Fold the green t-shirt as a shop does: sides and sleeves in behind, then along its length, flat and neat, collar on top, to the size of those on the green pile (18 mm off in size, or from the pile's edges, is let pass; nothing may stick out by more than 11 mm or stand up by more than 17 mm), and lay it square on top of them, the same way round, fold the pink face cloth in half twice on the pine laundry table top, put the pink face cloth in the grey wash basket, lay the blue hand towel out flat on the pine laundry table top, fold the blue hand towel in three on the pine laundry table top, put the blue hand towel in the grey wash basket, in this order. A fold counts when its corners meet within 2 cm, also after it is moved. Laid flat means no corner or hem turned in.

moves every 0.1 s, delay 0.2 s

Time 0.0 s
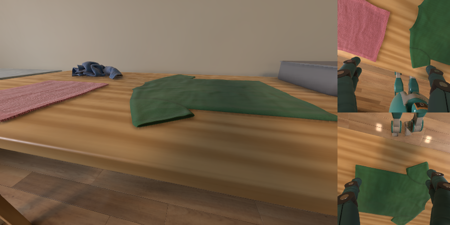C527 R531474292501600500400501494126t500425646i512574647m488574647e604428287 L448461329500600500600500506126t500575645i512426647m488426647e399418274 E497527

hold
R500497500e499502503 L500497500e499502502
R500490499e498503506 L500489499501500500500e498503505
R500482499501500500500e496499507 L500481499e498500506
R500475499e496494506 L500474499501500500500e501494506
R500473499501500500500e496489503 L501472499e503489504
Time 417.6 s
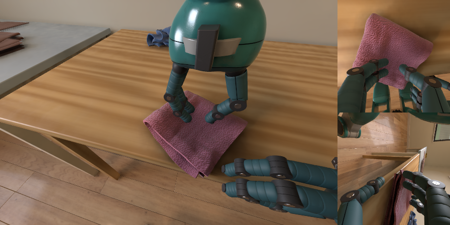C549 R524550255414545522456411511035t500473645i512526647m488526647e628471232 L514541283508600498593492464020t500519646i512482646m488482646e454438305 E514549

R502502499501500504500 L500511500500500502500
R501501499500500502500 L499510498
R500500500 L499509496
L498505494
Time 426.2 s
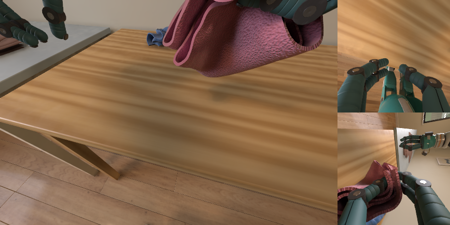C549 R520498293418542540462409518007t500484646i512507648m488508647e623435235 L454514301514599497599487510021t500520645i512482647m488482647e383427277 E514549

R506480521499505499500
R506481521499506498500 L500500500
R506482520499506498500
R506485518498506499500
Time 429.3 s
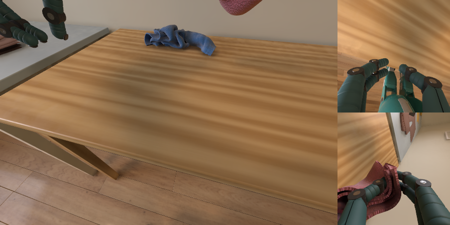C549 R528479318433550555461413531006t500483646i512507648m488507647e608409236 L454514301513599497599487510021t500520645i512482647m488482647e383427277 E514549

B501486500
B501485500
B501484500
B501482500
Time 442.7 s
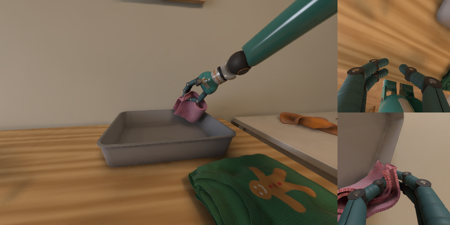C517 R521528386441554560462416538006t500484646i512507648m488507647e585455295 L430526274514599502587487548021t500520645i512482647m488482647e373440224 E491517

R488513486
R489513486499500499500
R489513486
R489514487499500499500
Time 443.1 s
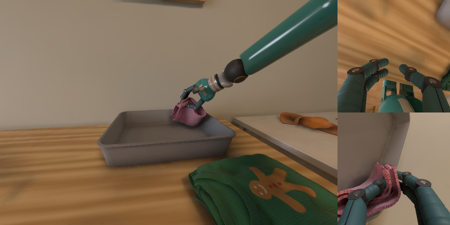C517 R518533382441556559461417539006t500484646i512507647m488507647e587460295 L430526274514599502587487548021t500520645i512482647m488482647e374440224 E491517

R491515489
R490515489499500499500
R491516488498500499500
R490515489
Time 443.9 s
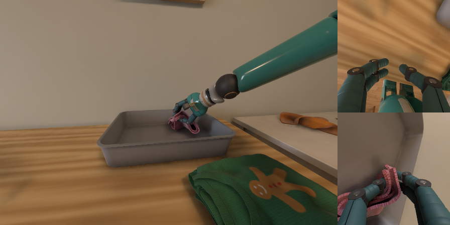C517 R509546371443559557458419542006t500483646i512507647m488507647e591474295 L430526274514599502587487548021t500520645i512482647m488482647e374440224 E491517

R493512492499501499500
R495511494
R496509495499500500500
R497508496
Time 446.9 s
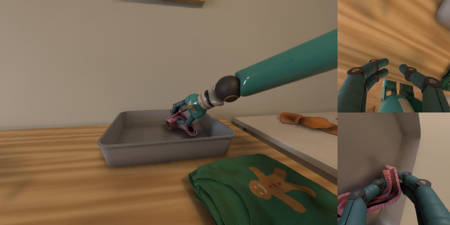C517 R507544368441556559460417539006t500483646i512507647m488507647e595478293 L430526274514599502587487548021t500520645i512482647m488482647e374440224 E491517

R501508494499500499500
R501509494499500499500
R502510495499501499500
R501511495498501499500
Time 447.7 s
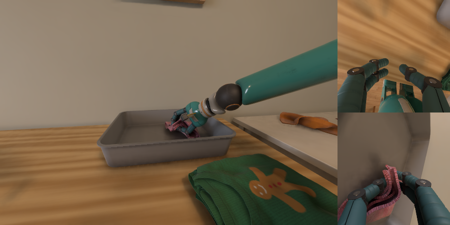C517 R508553363443560557458420542006t500483646i512507647m488507647e596482292 L430526274514599502587487548021t500520645i512482647m488482647e374440224 E491517

R501510497499500499500
R500508498499500499500
R500506498499500499500
hold
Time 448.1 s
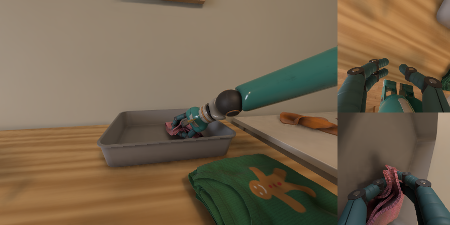C517 R508556362444561556457421543006t500483646i512507647m488507647e596485292 L430526274514599502587487548021t500520645i512482647m488482647e374440224 E491517

hold
hold
R501500500500502500500
R502500501499504500500
R503500501499505499500e499500500
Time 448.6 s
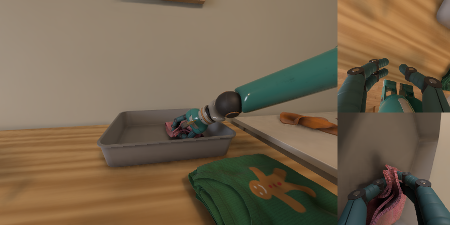C517 R508557362444561556457421544006t500483646i512507647m488507647e596485292 L430526274514599502587487548021t500520645i512482647m488482647e374440224 E491517

R502500501499506499500
R502500501499507499500
R503501501499507500500
R503499501499507500500
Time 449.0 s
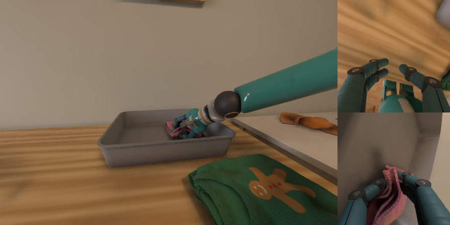C517 R510558362451563560460422549006t500483646i512507647m488507647e595486291 L430527274514599502587487548021t500520645i512482647m488482647e374440224 E491517

R503500500499506499500
R502499501499505499500
R501500501500504500500
R500500501500503500500
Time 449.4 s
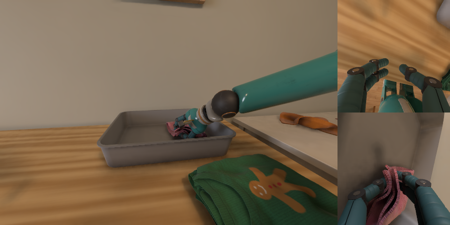C517 R511557363457564563464423553006t500483646i512506647m488507647e595488291 L430527274514599502587487548021t500520645i512482647m488482647e374440224 E491517

hold
hold
R501500500
hold
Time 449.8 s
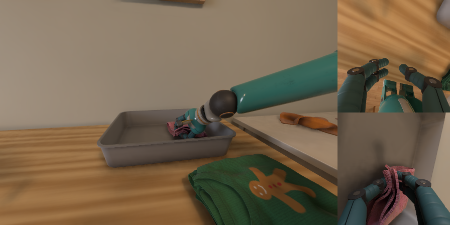C517 R511557363459564564465423554006t500483646i512506647m488507647e595489291 L430527274514599502587487548021t500520645i512482647m488482647e374440224 E491517

hold
R499500499499498500500
R498501499499496499500
R497501499499496499500
R497501499498495499500
R497501499498495499500
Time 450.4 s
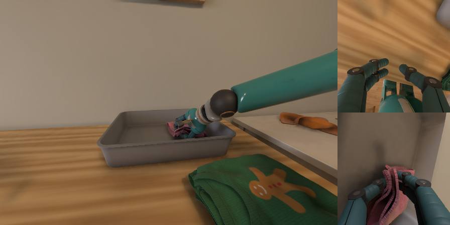C517 R511558362457565562462424553006t500483646i512506647m488507647e595487292 L430527274514599502587487548021t500520645i512482647m488482647e374440224 E491517

R498500499499496499500
hold
R500500500
hold
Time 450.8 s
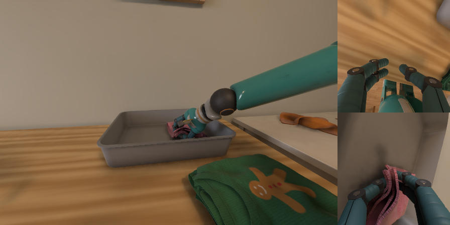C517 R510558362454567558458426552006t500483646i512506647m488507647e594484293 L430527274514599502587487548021t500520645i512482647m488482647e374440224 E491517

hold
Rt500513495i500491496m500491496
R499499501t500504497i500502498m500502498
R498498501t500493499i500515499m500515499
R498498502t500490500i500518500m500518500
R499498502t500489500i500518499m500518500
R499498501i500511500m500510500
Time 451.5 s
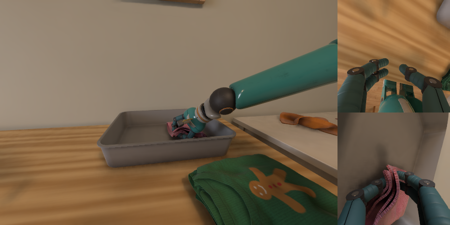C517 R509557363454567558458426552026t500476645i512520647m488520646e593484293 L430527274514599502587487548021t500520645i512482647m488482647e374440224 E491517

R499498501t500498500i500504500m500504500
R499498501
R499498502i500499500
R498498502m500499500
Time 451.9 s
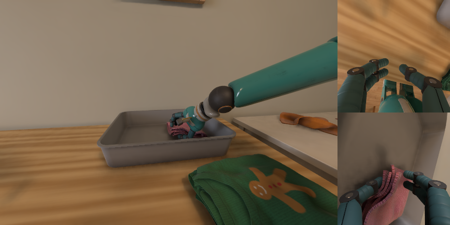C517 R509557363454567558458426552037t500472645i512527647m488527646e592483293 L430527274514599502587487548021t500520645i512482647m488482647e374440224 E491517

R497498500
R497500498499500500500
R495500497498500499500
R494501496498500498500e491491505
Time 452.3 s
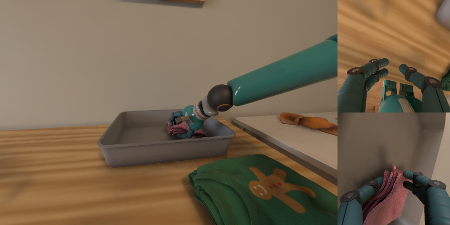C517 R508556363454567558458426553036t500473645i512526647m488526646e592482294 L430527274514599502587487548021t500520645i512482647m488482647e374440224 E491517

R493501495498500498500e491491505
R492500495497500498500e492494504
R493500495497500498500
R493500496498500498500
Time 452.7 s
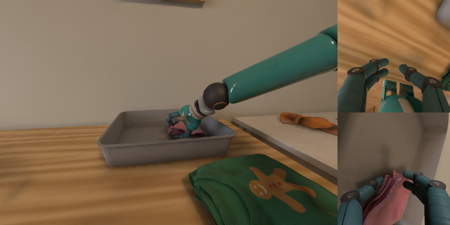C517 R505556361456571555456429555036t500473645i512526647m488526646e588479296 L430526274514599502587487548021t500520645i512482647m488482647e373440224 E491517

R492500495498500498500
R492500495497500498500
R492500496497500498500
R493500496498500498500
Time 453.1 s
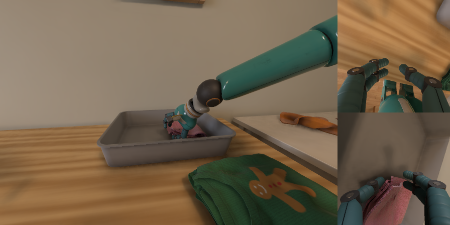C517 R501556359458574552453433558036t500473645i512526647m488526646e585477297 L430526274514599502587487548021t500520645i512482647m488482647e373440224 E491517

R494500496498500498500
R496500497
R498500499
hold
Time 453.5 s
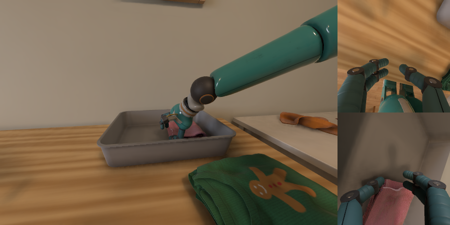C517 R499556357460576550452436560036t500473645i512526647m488526646e582476298 L430526274514599502587487548021t500520645i512482647m488482647e374440224 E491517

hold
R499494500499500499500t500504500i500496500m500496500
R498488499498501498500t500505500i500495500m500495500
R498482498496503498500t500505500
R498481499495504497500t500505500i500495500m500495500e492479502
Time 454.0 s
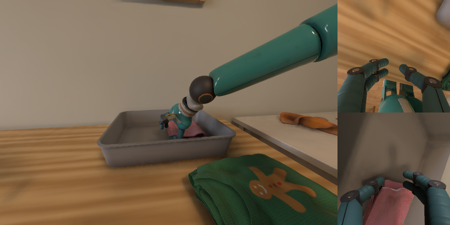C517 R498555357461577550452437560033t500474645i512525647m488525646e581474298 L430526274514599502587487548021t500520645i512482647m488482647e373440224 E491517

R499481501495505497500t500501500i500499500m500499500
R500484503495507497500t500505498i500496499m500496499
R502485507495508497500t500502500i500499500m500499500
R504486510496509497500t500506498i500495499m500495499
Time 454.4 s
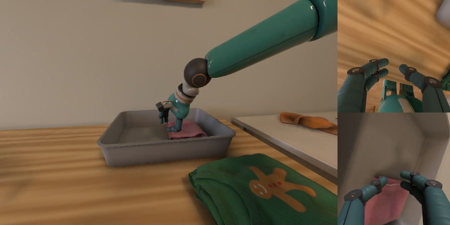C517 R498547357468582547453443568024t500479645i512520646m488520646e578466299 L430526274514599502587487548021t500520645i512482647m488482647e373440224 E491517

R506488513496509498500t500500501i500499501m500499501
R506491515496508498500t500503499i500497499m500497499
R506494514497506498500t500498502i500501501m500501501
R505497510498504498500t500498501
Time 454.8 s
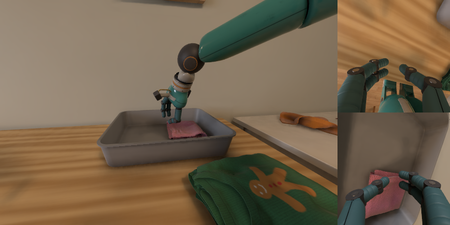C517 R501541363478587544462451578018t500482645i512518646m488517646e573463299 L430526274514599502587487548021t500520645i512482647m488482647e373440224 E491517

R503499505499502499500
R501500501499501500500t500499500
R500500500
hold
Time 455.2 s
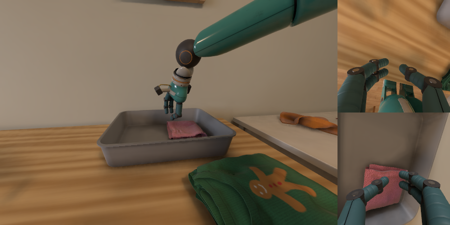C517 R502540365481588543464453581020t500481646i512518647m488518647e572464299 L430526274514599502587487548021t500520645i512482647m488482647e373440224 E491517

R500500501
R504500505501501500500
R508501510502502501500
R514501518504503501500
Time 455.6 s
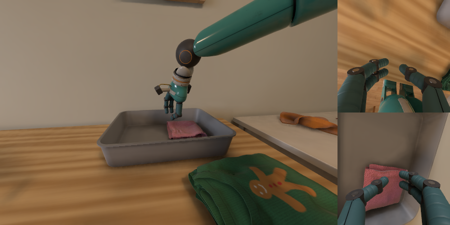C517 R503540366481588543465453581020t500481645i512518647m488518647e572464299 L430526274514599502587487548021t500520645i512482647m488482647e373440224 E491517

R519501523505504502500e504503499
R521501525505504502500e505503499
R521501525505505502500
R521505523505505501500
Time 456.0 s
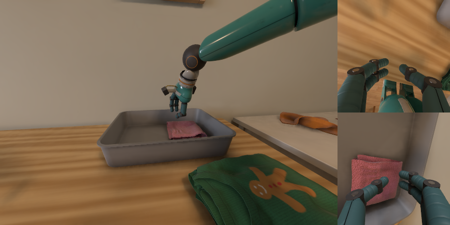C517 R510540376481585550470447579020t500481645i512518647m488518647e574466299 L430526274514599502587487548021t500520645i512482647m488482647e374440224 E491517

R521501525506505502500
R522505525506504502500
R523509525506503501500
R520512521506503501500
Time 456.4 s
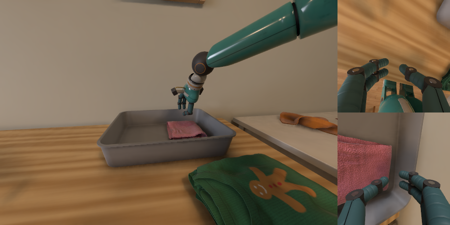C517 R520542387483580558478440577020t500481645i512518647m488518647e575470299 L430526274514599502587487548021t500520645i512482647m488482647e373440224 E491517

R516516517505503502500
R509518510503502501500
R503515504
R500509501
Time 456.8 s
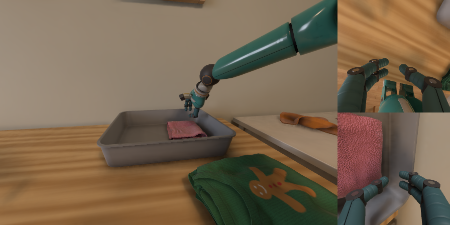C517 R526549394484576563482435573020t500481645i512518647m488518647e575477299 L430526274514599502587487548021t500520645i512482647m488482647e373440224 E491517

hold
hold
hold
R500501498
R499502497e500496500
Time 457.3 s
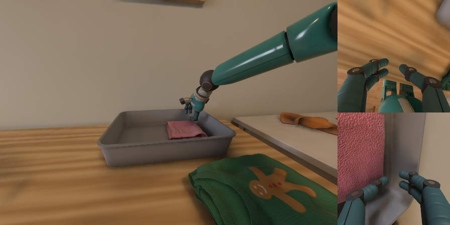C517 R526551394484575564482434573020t500481645i512518647m488518647e574479299 L430526274514599502587487548021t500520645i512482647m488482647e373440224 E491517

R500503497
R499504497
R500506497
R501506499
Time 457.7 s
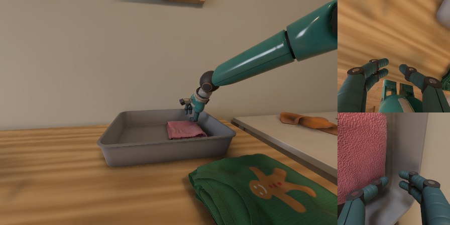C517 R526553393484576564482434573020t500481645i512518647m488518647e574478299 L430526274514599502587487548021t500520645i512482647m488482647e374440224 E491517

R503504500
R505502501
R506501501
R506501501
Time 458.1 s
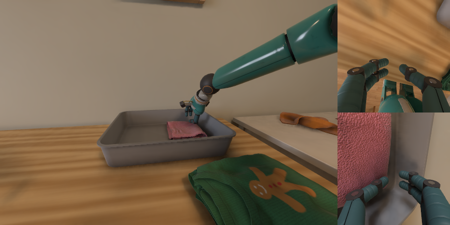C517 R527554393484576564482434573020t500481645i512518647m488518647e575479299 L430526274514599502587487548021t500520645i512482647m488482647e374440224 E491517

R506500501
R507500501
R505500501
R503500500
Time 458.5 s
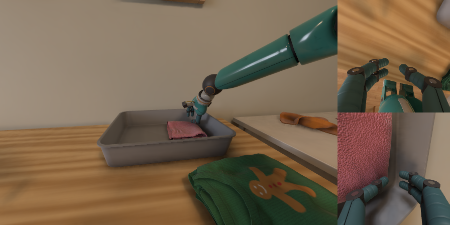C517 R530554393484576564482434573020t500481645i512518647m488518647e577479299 L430526274514599502587487548021t500520645i512482647m488482647e373440224 E491517

hold
hold
hold
R499498500500502501500t500505500i500494500m500494500
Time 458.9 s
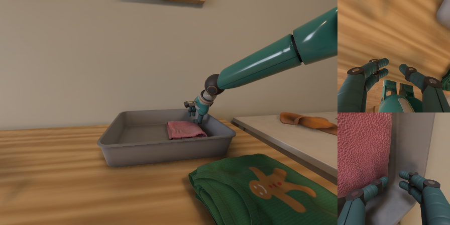C517 R531554393484576564482434573020t500481645i512518647m488518647e577479298 L430526274514599502587487548021t500520645i512482647m488482647e373440224 E491517

R498495499499504503500
R498492499499505505500t500505500i500494500m500494500
R497490499499507506500t500505500i500495500m500495500
R496489498498509508500t500504499i500496499m500496499
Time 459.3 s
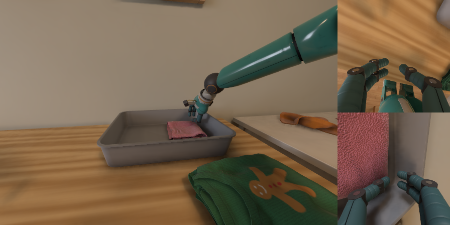C517 R530553393484575564488435575011t500485645i512513647m488513647e578478298 L430526274514599502587487548021t500520645i512482647m488482647e374440224 E491517

R496489498498510509500t500503500m500498500
R496493498498512510500t500501500i500499500
R495498498497513511500
R495500498497513511500e498500500
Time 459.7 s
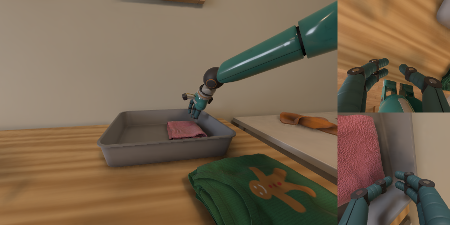C517 R528548392485575564512437577004t500489645i512510647m488510647e579476298 L430526274514599502587487548021t500520645i512482647m488482647e373440224 E491517

R495500498497512511500e498499500
R495500498497512511500
R496502498497513511500
R496501498498513511500
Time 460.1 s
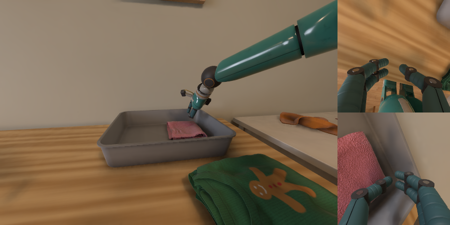C517 R526548391484576563534444576004t500489645i512510647m488510647e578477298 L430526274514599502587487548021t500520645i512482647m488482647e374440224 E491517

R495501498498513511500
R495500499498512511500
R496501499497512511500
R497501499497513511500
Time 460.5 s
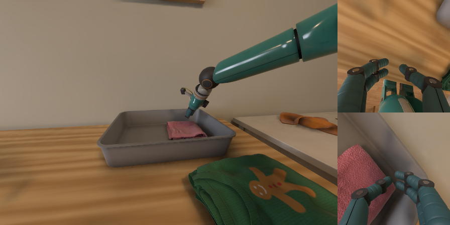C517 R524549391484575564557454568004t500489645i512510647m488510647e578479298 L430526274514599502587487548021t500520645i512482647m488482647e374440224 E491517

R497502499497513511500
R496502499498513511500
R497502499498513511500
R498502499497512510500e500502500
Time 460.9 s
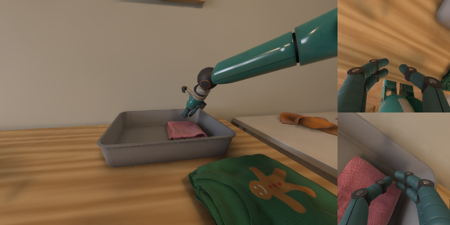C517 R523549390484575564576468556004t500489645i512510647m488510647e578481298 L430526274514599502587487548021t500520645i512482647m488482647e374440224 E491517

R499503499497511510500
R499506500498508507500
R500509501499505504500
R500513501500502502500
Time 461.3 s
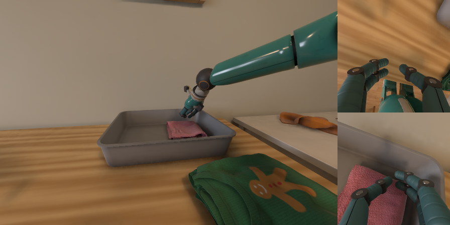C517 R522551390484576563588482543004t500489645i512510647m488510647e577483298 L430526274514599502587487548021t500520645i512482647m488482647e373440224 E491517

R500515501
R500511500
hold
hold
